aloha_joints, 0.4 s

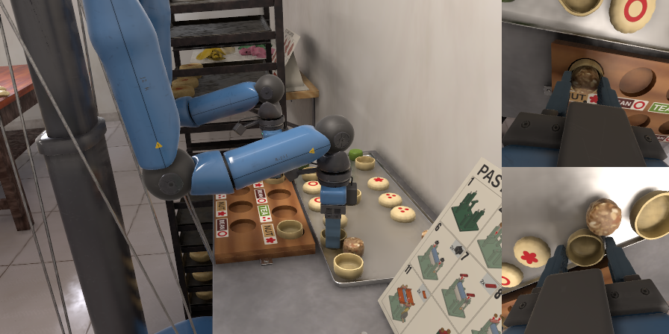R joints -9 0 102 0 -102 24, 429 -159 32, 0 0 -100, -26 -97 0, 59. L joints -16 -14 120 0 -106 16, 336 141 56, 0 0 -100, 0 -100 0, 41. Torso joints 745. Base. Camera 242 -934 544, 3 91 -40, 100 -6 -7
[-0.285, -0.240, 2.087, -0.003, -1.845, 0.286, 0.44, -0.161, -0.006, 1.786, -0.002, -1.781, 0.419, 0.63, 0.745, 0.000, 0.000, 0.000]

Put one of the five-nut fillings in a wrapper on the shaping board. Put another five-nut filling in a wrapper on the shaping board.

[-0.285, -0.241, 2.083, -0.003, -1.838, 0.286, 0.60, -0.161, -0.004, 1.781, -0.002, -1.779, 0.419, 0.59, 0.745, 0.000, 0.000, 0.000]
